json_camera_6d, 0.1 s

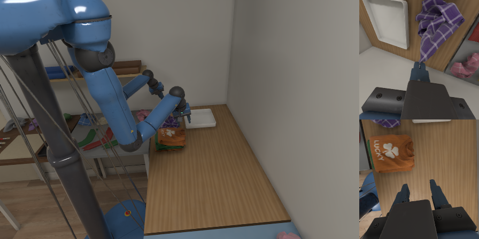R 24 12 1180, 17 61 78, 97 -25 -2, 50. L -126 -164 1525, 36 55 75, -93 30 23, 2. Camera 895, -5 -85 -53
{"right": {"position": [0.024, 0.012, 1.180], "rotation": [-0.182, -0.757, 0.628, 0.969, -0.246, -0.016], "gripper": 0.050}, "left": {"position": [-0.126, -0.164, 1.525], "rotation": [0.100, 0.776, -0.622, -0.927, 0.299, 0.225], "gripper": 0.002}}

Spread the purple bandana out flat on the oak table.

{"right": {"position": [0.026, 0.013, 1.176], "rotation": [-0.191, -0.775, 0.602, 0.968, -0.251, -0.016], "gripper": 0.050}, "left": {"position": [-0.124, -0.196, 1.500], "rotation": [0.161, 0.767, -0.621, -0.902, 0.369, 0.222], "gripper": 0.000}}
